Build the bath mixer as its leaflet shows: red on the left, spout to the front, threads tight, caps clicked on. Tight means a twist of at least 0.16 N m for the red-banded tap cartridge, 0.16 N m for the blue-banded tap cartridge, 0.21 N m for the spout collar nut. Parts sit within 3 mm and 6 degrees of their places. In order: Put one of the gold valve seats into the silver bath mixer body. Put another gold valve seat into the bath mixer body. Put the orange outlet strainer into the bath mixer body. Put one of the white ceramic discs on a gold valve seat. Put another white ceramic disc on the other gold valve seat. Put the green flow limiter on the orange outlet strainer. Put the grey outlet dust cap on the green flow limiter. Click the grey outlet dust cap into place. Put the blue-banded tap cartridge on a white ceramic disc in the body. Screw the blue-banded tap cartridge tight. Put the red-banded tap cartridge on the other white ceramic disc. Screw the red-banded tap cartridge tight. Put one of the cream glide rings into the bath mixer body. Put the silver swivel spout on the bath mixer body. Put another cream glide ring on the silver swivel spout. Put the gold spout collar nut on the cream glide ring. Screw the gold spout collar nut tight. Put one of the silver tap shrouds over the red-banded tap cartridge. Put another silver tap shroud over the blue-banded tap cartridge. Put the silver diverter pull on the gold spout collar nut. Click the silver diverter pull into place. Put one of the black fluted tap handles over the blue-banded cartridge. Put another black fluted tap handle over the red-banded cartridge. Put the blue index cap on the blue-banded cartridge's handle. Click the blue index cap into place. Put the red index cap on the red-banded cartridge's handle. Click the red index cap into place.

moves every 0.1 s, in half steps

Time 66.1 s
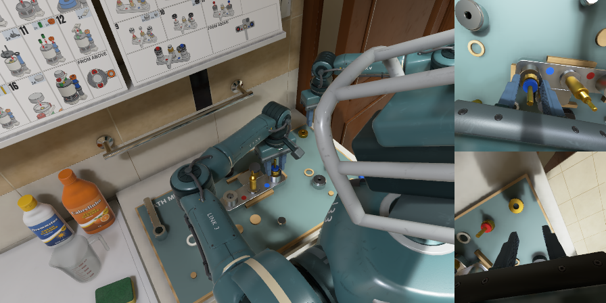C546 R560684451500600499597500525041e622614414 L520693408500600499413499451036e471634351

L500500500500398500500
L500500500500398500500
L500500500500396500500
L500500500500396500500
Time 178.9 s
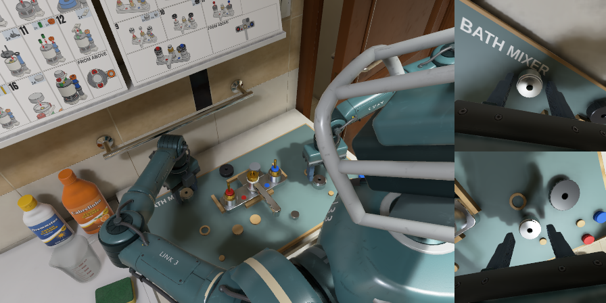C546 R554695403501600500598499521056e622612414 L450704397500600499568501573056e440635325

L500500500
L500500500500500500460
L500500500500500500460
L500500500500500500460
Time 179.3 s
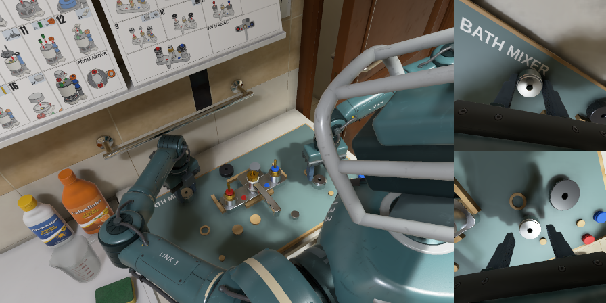C546 R554695403501600500598499521056e622612414 L450704397500600499568501573041e440635324

L500500500500500500460
L500500500500500500490
L500500500500500500490
R500502500 L500496500500500500490
R500518500e489500502 L508478497
R500532500 L520456494
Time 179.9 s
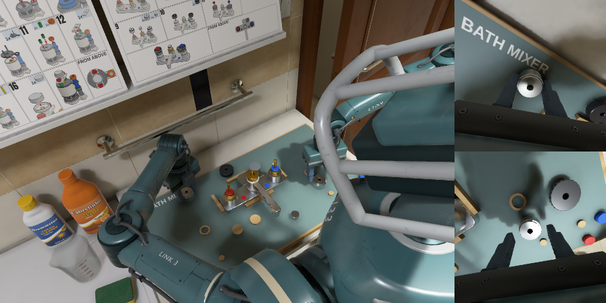C546 R554696403501600500598499521056e622612414 L451702397500600499568501573040e440634324

R500532500 L542438488
R500526500 L563428484
R500516500 L573426480
L577432480
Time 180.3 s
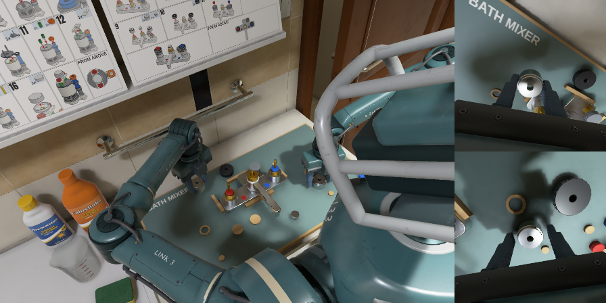C546 R554702403501600500598499521056e620615415 L463687394500600500568501573040e438627323

L582438479
L583446478
L573468480
L556494484e513488518
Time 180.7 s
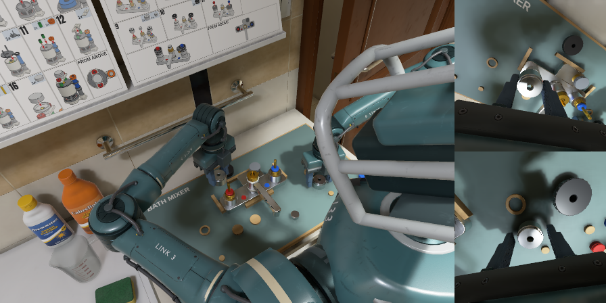C546 R554702403501600500598499521056e620615415 L480676390500600500568501574040e440623326

L532524491e506504510
L511538498
L502528499
hold
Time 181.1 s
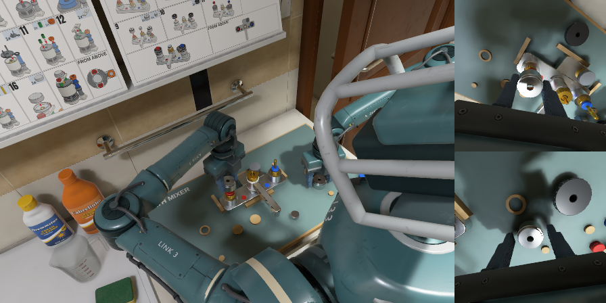C546 R554702403501600500598499521056e620615415 L485682388500600499568501574040e441624328

hold
hold
hold
L498500501
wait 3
L500506500
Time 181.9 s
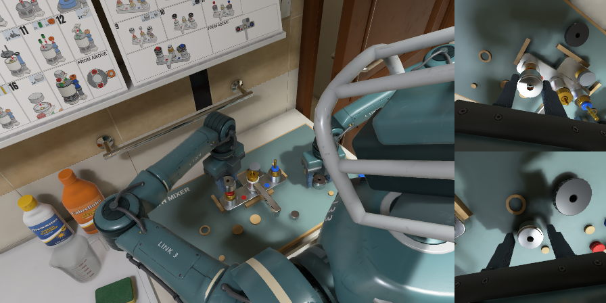C546 R554702403501600500598499521056e620615415 L485682389500600499568500574040e441624328

L500510500498498501500
L500512500498488501500
L500512500500478500500
L500516500502474499500
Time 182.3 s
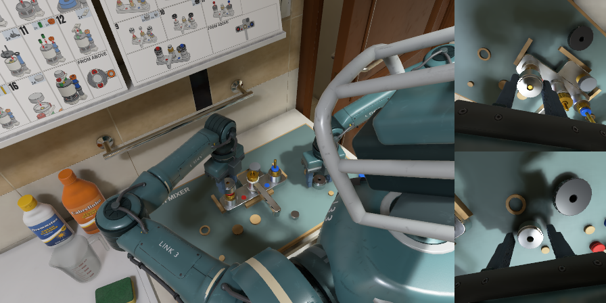C546 R554702403501600500598499521056e620615415 L485684389500600499561501579040e441626328

L500522500500474500500
L500528500500478500500
L501530502500484500500
L500526500500492500500
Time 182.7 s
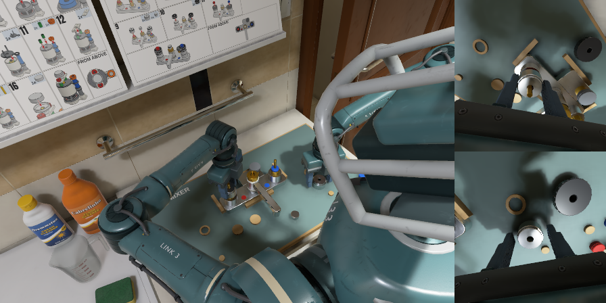C546 R554702403501600500598499521056e620615415 L485690389500600499547501588040e442629328

L500516500
L500508500
hold
hold
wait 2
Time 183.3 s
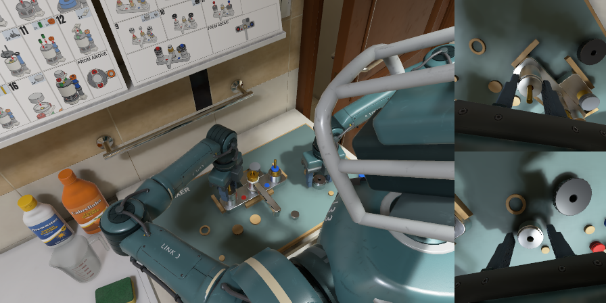C546 R554702403501600500598499521056e620615415 L485692389500600499547501589040e442630328

R500500500500500500460 L500500500500500500521
R500500500500500500460
R500500500500500500460
R500500500500500500460
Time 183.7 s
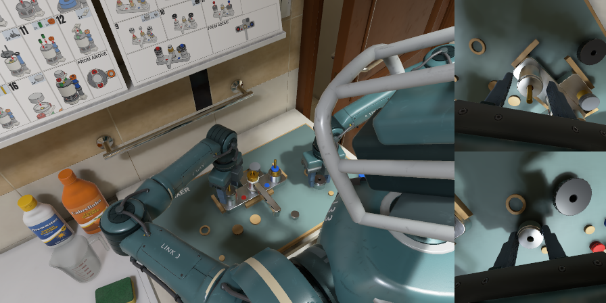C546 R554702403501600500598499521040e620615415 L485692389500600499546501589061e442630328

R500500500500500500490
R500500500500500500490
R496488500500500500490 L500490500500502500500
R488468503 L500468500500506500500
R471448507 L487458499500510500500
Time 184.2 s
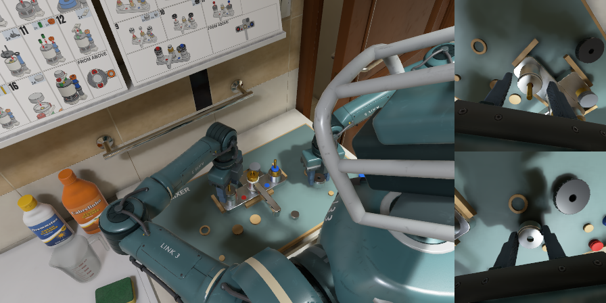C546 R553699403501600500598499521040e620613415 L485689389500600499548501588061e442628328

R450432510 L467466497500514500500
R434426511 L442480494500516500500
R425428512 L416492491500516500500
R421434514 L405504489500516500500
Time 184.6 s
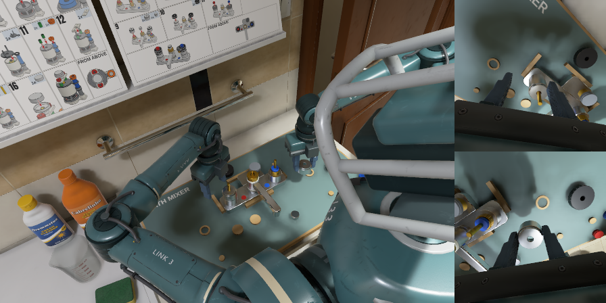C546 R540684406501600500598499521040e610607415 L473684387500600499558501581061e437626322

R418440516e430470494 L405510489500516500500
R423456513 L416508491500516500500
R436482512 L434506492500512500500
R458510508 L459502495500508500500
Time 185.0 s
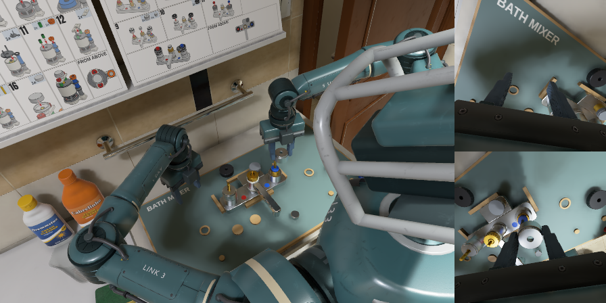C546 R523674409501600499598499521040e595603414 L454686385500600499567500574061e433627313

R482534505 L483502499
R497536502
hold
hold
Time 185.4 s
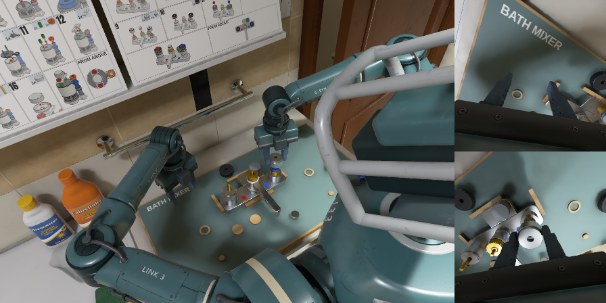C546 R521680409501600500598499521040e592606414 L452686385500600499568500573061e433627313

hold
R500500500
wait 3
R500506500
R499510498500502500500
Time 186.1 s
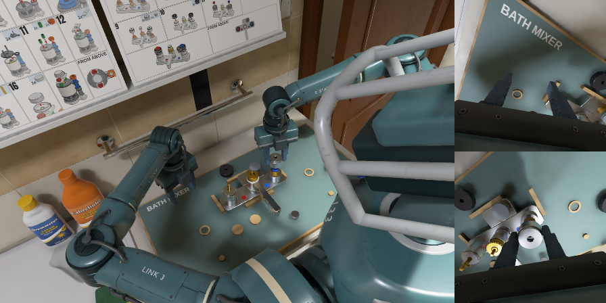C546 R521681409501600500598500521040e592606414 L452686385500600499568501573061e433627313

R499512498500512500500
R500512500500522500500 L502500499
R501516502500526500500
R500522500500526500500 L500500500
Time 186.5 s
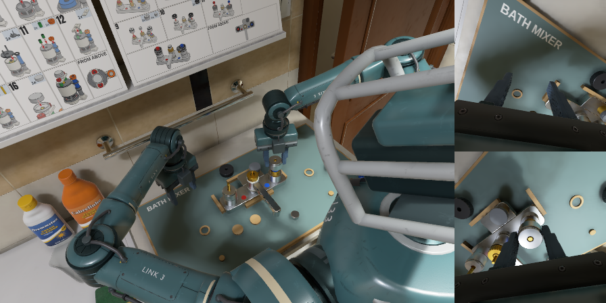C546 R521684409501600500600499507040e592608415 L453686385500600499568501573061e433627313

R500528500500520500500
R500530500500514500500
R500524500501508502500
R500516500
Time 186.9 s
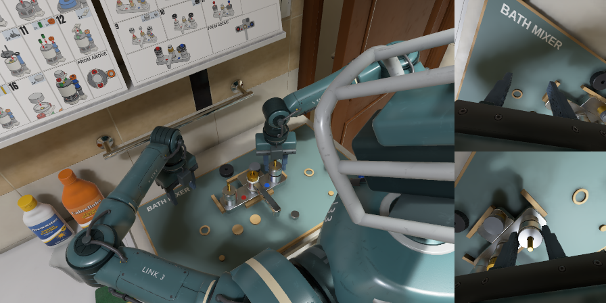C546 R521690409500600500600500495040e591610415 L452686385500600499568501573061e433627313

R500508500
hold
hold
R500502500500500500510
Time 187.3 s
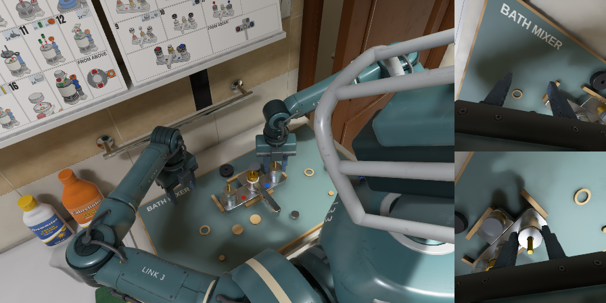C546 R521690409500600500600500495040e591611415 L452686385500600499568501573061e433627313

R500502500500500500508
R500500500
hold
R500488500
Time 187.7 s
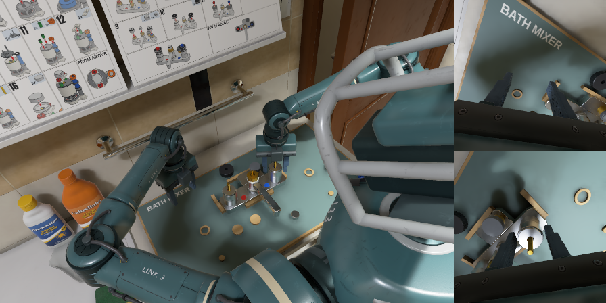C546 R521691409500600500600500495048e591611415 L452686385500600499568501573061e433627313

R500468500500498500500
R502452489500494500500e508468495
R510450470500492500500
R516458447499492498500
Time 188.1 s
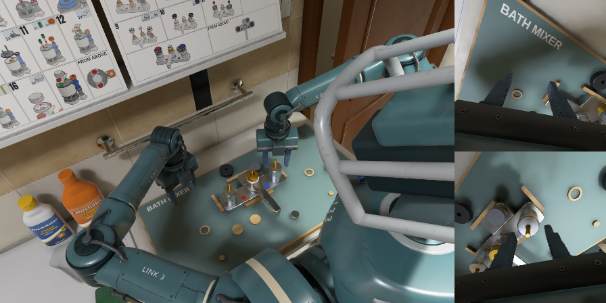C546 R522682406500600500600500499048e592605414 L452686385500600499568501573061e433627313

R522474427499492498500
R527490412500490500500
R528506406500490500500
R527520412500492500500e482492495
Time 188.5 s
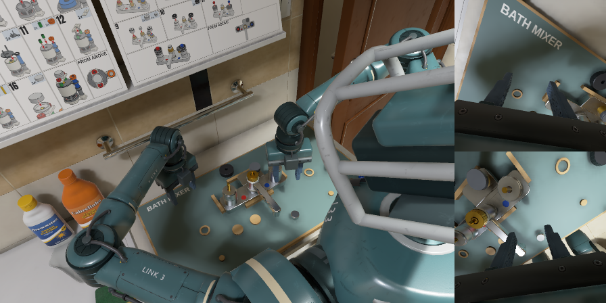C546 R527679388500600500600500506048e593602413 L453686385500600499568501573061e433627313

R524536421499492498500e472500497
R516548440499492498500
R510556468499492498500
R504554488
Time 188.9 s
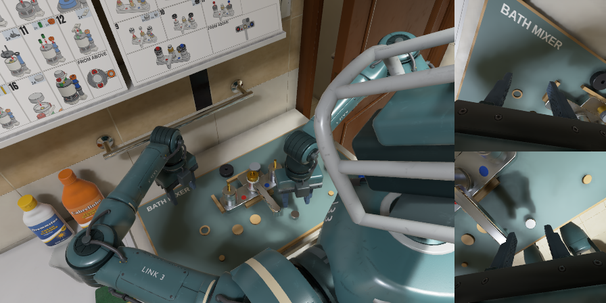C546 R531689375501600501599499512048e587604413 L452686385500600499568501573061e433627313

R501550497
R500536500
R500516500
hold
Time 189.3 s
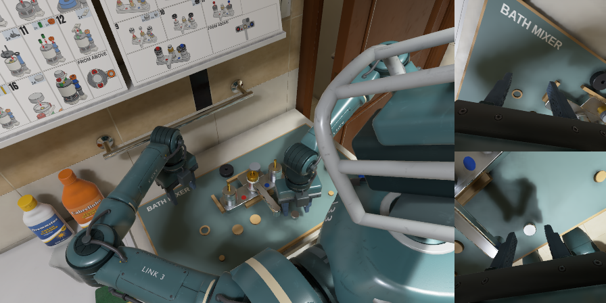C546 R531696375501600500599498512048e585609414 L452686385500600499568501573061e433627313

hold
R499516503499500503489
R499532503
R500534500
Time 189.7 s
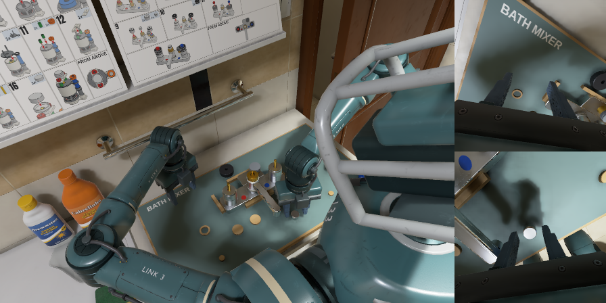C546 R531700375500600500599500512037e585611414 L453686385500600499568501573061e433627313

R499526498
R500514500
hold
R500500500
hold
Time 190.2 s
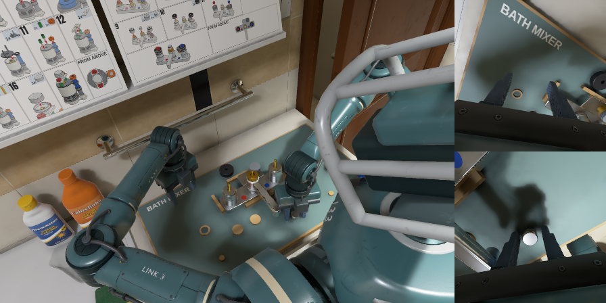C546 R531704375500600500599500512037e584614414 L452686385500600499568501573061e433627313

R500500500500500500462
hold
hold
hold
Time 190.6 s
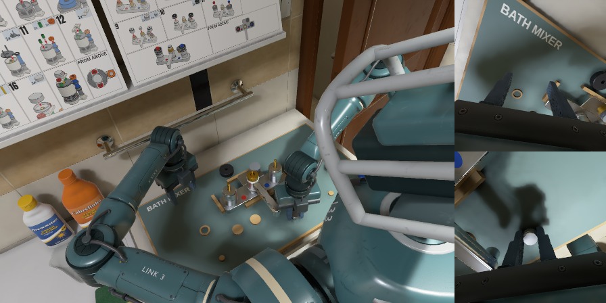C546 R531704375500600500599500512023e584614414 L452686385500600499568501573061e433627313

R500496500
R498478501
R497456502500498500500e507468496
R489436512500496500500e513454494
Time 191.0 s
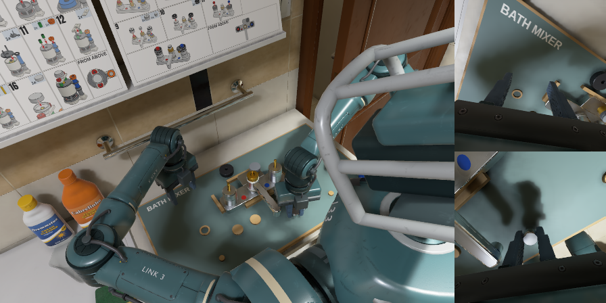C546 R531699375500600500599500513022e585610414 L452686385500600499568501573061e433627313

R478422521500496500500
R464424532500496500500
R451434543500496500500
R441448552499494498500
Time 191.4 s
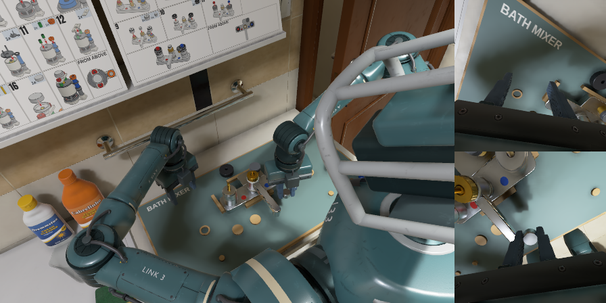C546 R523683382500600500599500516022e587603412 L453686385500600499568501573061e433627313

R435460558
R433474559502496499500
R433482559503494501500
R444492550501496502500
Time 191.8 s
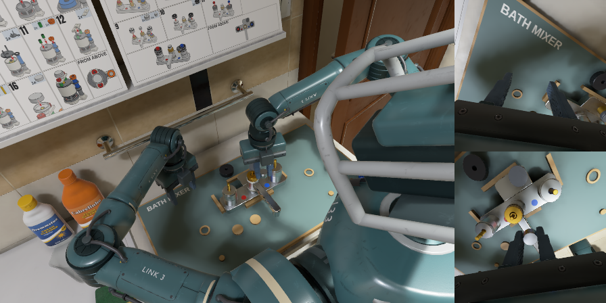C546 R509676395501600500598499520022e579604411 L452686385500600499568501573061e433627313

R460498537501498502500
R480500520
hold
hold
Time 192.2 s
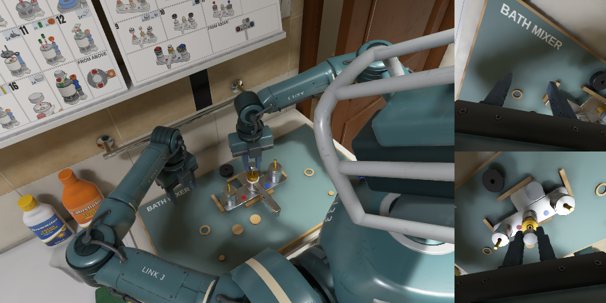C546 R503675400501600500598499521022e575605410 L452686385500600499568501573061e433627313

R500500500
hold
R500504500
R500510500500502500500
R499512498500512500500
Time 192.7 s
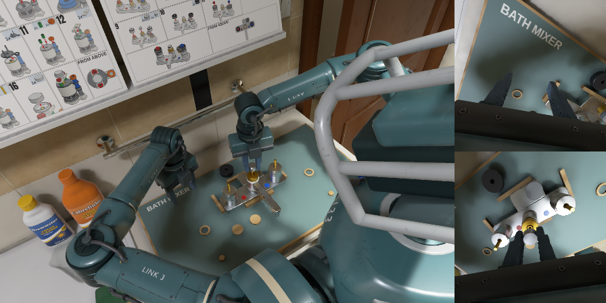C546 R503676400501600500598499520022e575606410 L452686385500600499568501573061e433627313

R499510498500522500500e496496498
R500514500498530501500e496496498
R500516500498534501500
R500516500500532500500
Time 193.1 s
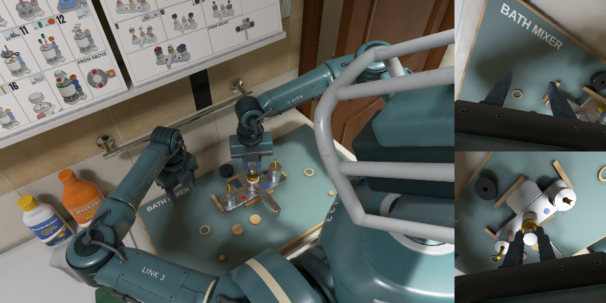C546 R503679400500600499600500499022e574606409 L452686385500600499568501573061e433627313

R500514500500526500500
R500508500500516500500
hold
hold
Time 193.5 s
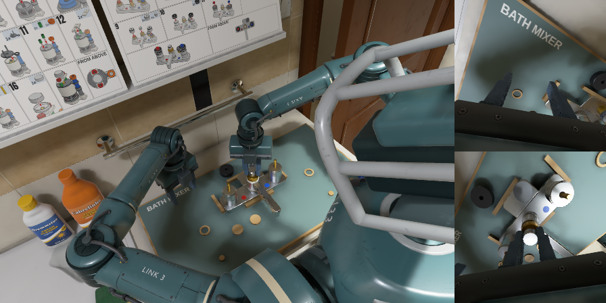C546 R503681400500600500599500486022e574606409 L453686385500600499568501573061e433627313

R500502500500500500510
R500502500500500500508
hold
hold
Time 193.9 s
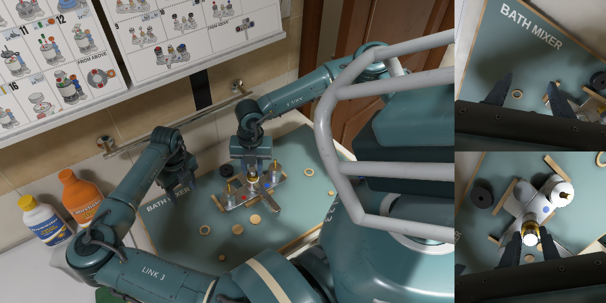C546 R503681400500600500599500486030e574606409 L452686385500600499568501573061e433627313

R500498500
R500486500
R500474500
R500474500
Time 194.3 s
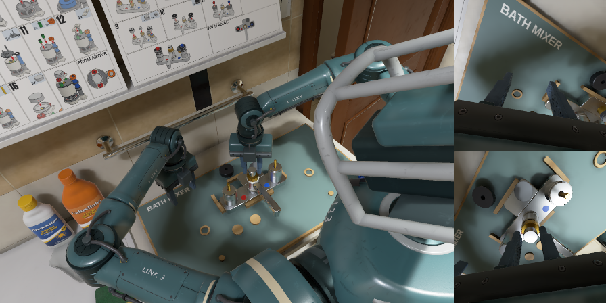C546 R503678400500600500599500486030e574605409 L452686385500600499568501573061e433627313

R500480500
R500490500
hold
hold
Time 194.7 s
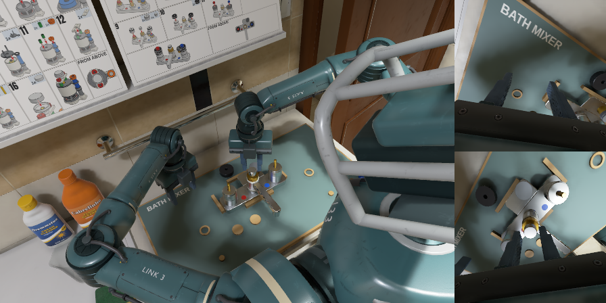C546 R503676400500600500599500486030e575604409 L452686385500600499568501573061e433627313

R500500500500500500470
hold
hold
hold
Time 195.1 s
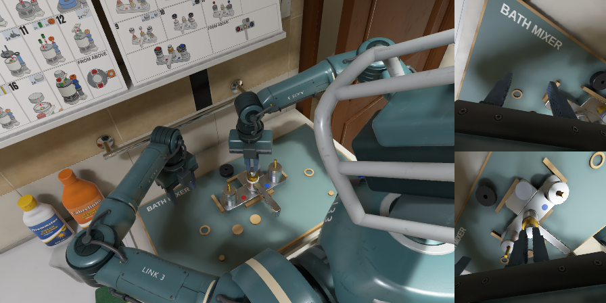C546 R503676400500600500599500486005e575604409 L452686385500600499568501573061e433627313

hold
hold
hold
R501508502
R501516502
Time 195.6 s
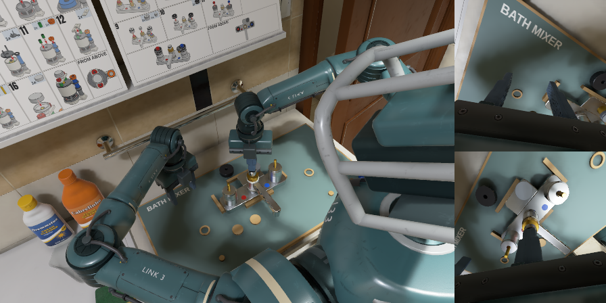C546 R503676400500600500599500486000e575604409 L452686385500600499568501573061e433627313

R500524500
R500530500
R500538500
R500544500
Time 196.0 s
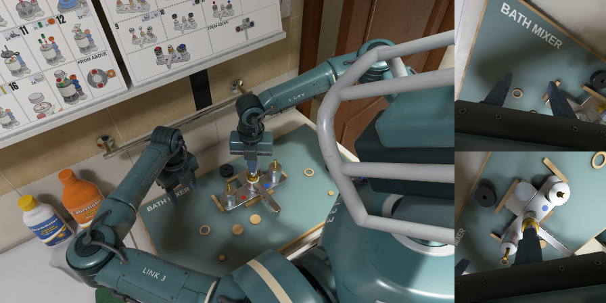C546 R503677400500600500599501486000e575605409 L453685384500600499568500573061e433627313

R500544500
R500542500
R500524500
R500506500
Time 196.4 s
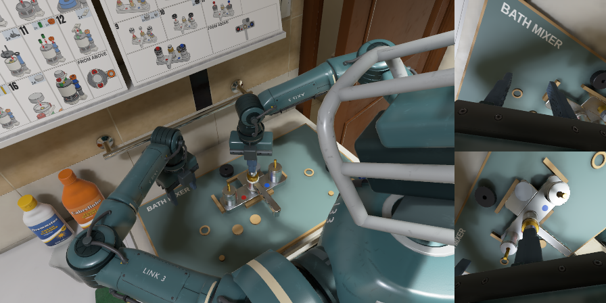C546 R503677400500600500599500486000e575605409 L453686384500600499568501573061e433627313

R500502500
hold
hold
hold
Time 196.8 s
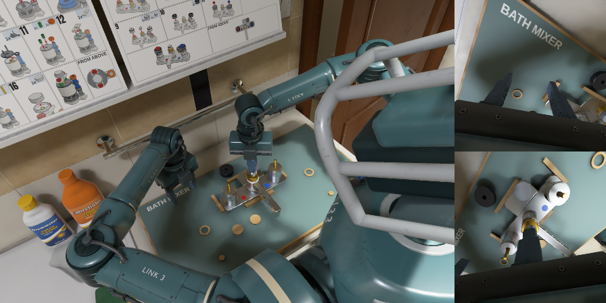C546 R503677400500600500599500486000e575605409 L453686385500600499568501573061e433627313

R506486501500496500540
R517474504500494500540
R546474513500492500540
R575484521500488500540e575482517
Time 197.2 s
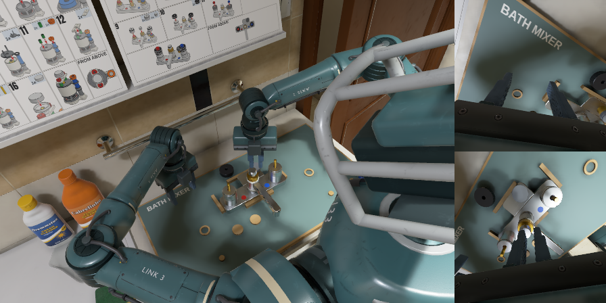C546 R508673401500600500600500490018e580602411 L452686385500600499568500573061e433627313

R593496527500486500540e589488517
R597506526500486500534e594498514
R597512526499488498500
R597518526499488498500
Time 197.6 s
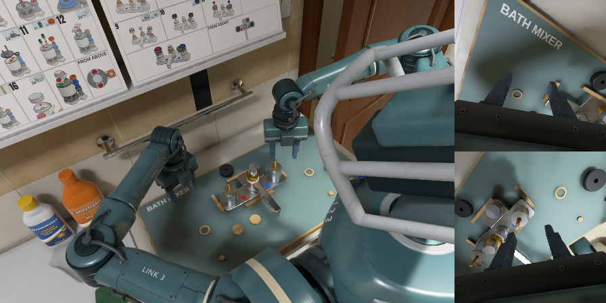C546 R529674407500600500600500500054e601601414 L452686385500600499568500573061e433627313

R595524527499488498500
R595532527502486499500
R592538525502486499500e585522489
R588544523499488498500e578522484
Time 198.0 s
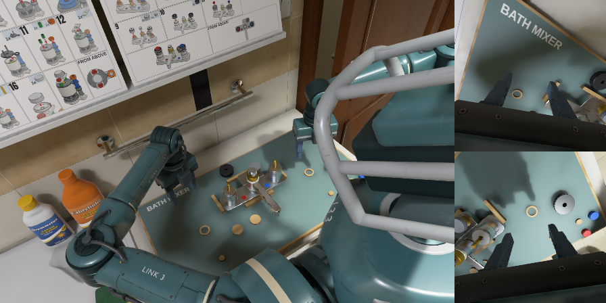C546 R550680413500600500599500511061e622606413 L453686385500600499568500573061e433627313

R582552524499488498500
R575558521500488500500
R559556515500490500500
R542546511502492499500
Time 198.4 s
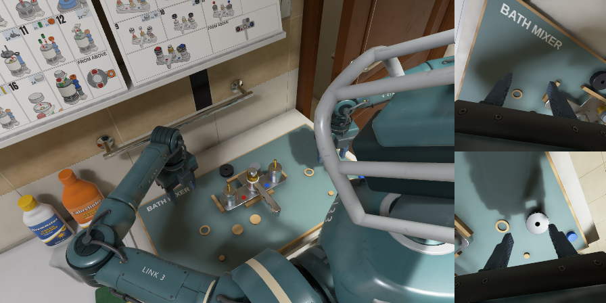C546 R566692417500600499598500519061e636613409 L453686385500600499568501573061e433627313

R520526506
hold
R500500500
hold
R498502501
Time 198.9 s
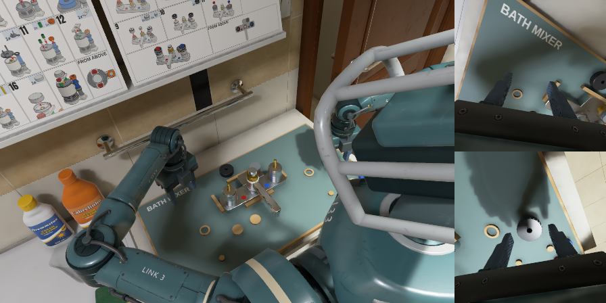C546 R569696418501600500598499521061e638615409 L452686385500600499568501573061e433627313

R498516501
R498530501498500501500
R498530501
R499524498
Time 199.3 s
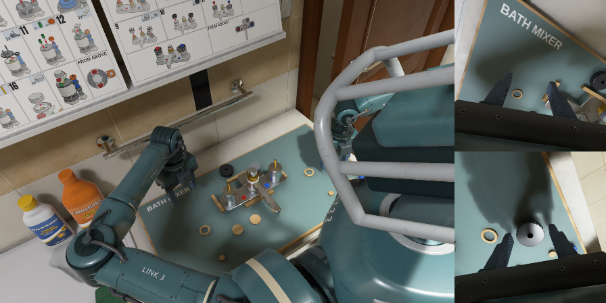C546 R568701418500600499598500521061e636617409 L452686385500600499568501573061e433627313

R499512498
R500504500
hold
hold
R500500500500500500460
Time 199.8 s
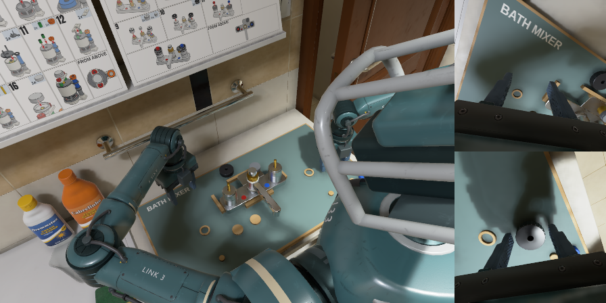C546 R568702418500600499598500521061e636617410 L452686385500600499568501573061e433627313

R500500500500500500460
R500500500500500500460
R500500500500500500460
R500500500500500500490
R500500500500500500490
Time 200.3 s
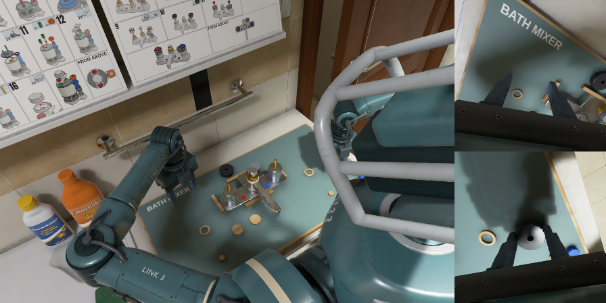C546 R568702418500600499598500521045e636617410 L452686385500600499568501573061e433627313

R494488499500500500490
R486470497
R465452494e477472508
R441440490
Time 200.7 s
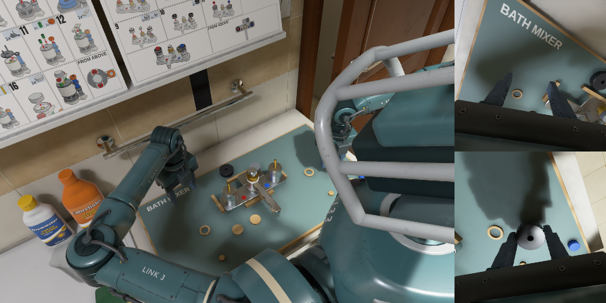C546 R565696417500600500598500521045e634614410 L453686385500600499568501573061e433627313

R423436487
R418442486
R414446484500500500500
R410450486
